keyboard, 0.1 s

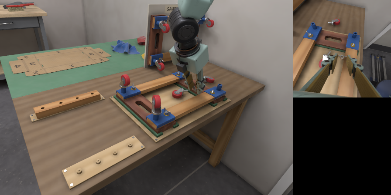R 253 399 734, 38 85 36, 69 0 -73, 37. Base. Camera 1297, 4 54 84, 100 -7 0

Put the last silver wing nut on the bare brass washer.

> d24 r1 w4 i2 e2 l2 x11
